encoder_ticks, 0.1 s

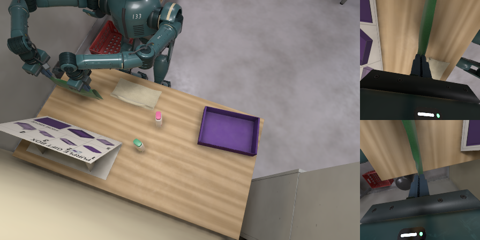R joints 116 41 -103 80 -71 97 -51, 519 -245 964, 0 1 -100, 100 -1 0, 2. L joints 104 -2 -84 54 -81 102 -32, 520 -42 961, 0 -1 -100, -100 1 0, 2. Torso joints 248. Base. Camera 859 491 1883, -34 -6 -94, -32 94 5
3364,2512,880,2960,1237,3154,1469,2,3233,2023,1092,2664,1126,3211,1681,2,248,0,0,2048

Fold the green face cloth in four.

3370,2502,885,2939,1239,3166,1453,0,3243,2015,1094,2639,1129,3221,1672,1,248,0,0,2048
